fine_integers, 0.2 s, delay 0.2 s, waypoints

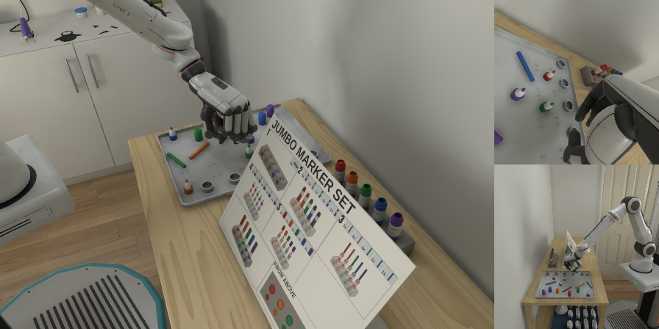R 581 -174 82, -20 -14 -97, 55 -83 1, 8, tips 25 45 155, 25 88 157, 9 61 105, -14 57 94, -30 55 85. Base. Camera 130 -900 715, 44 63 -64, 79 -61 -6
58125,-17358,8225,29113,8744,-3570,816,2453,4517,15470,2511,8805,15666,885,6121,10541,-1385,5697,9395,-3010,5532,8450,0,0,0

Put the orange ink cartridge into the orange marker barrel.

55206,-11319,7225,30735,6540,-64,839,2455,4487,15471,2469,8792,15654,874,6141,10574,-1392,5695,9398,-2980,5534,8461,30,-37,-1
